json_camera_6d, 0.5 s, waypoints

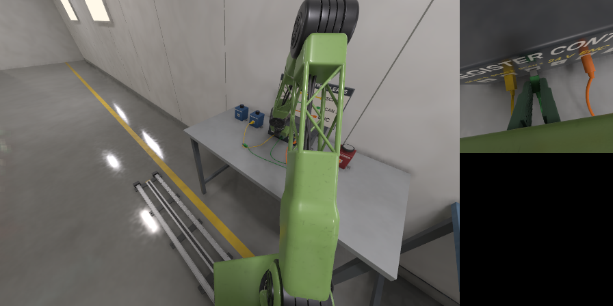R 356 -106 1048, 38 39 84, 71 46 -53, 15. Base. Head -7 41. Camera 654, 0 -75 -66
{"arm": {"position": [0.356, -0.106, 1.048], "rotation": [0.597, -0.795, 0.103, 0.708, 0.462, -0.534], "gripper": 0.015}, "base": [0.000, 0.000, 0.000], "head": [-0.121, 0.721]}

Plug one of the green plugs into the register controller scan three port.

{"arm": {"position": [0.366, -0.112, 1.054], "rotation": [0.597, -0.796, 0.102, 0.708, 0.463, -0.534], "gripper": 0.008}, "base": [0.000, 0.000, 0.000], "head": [-0.122, 0.721]}
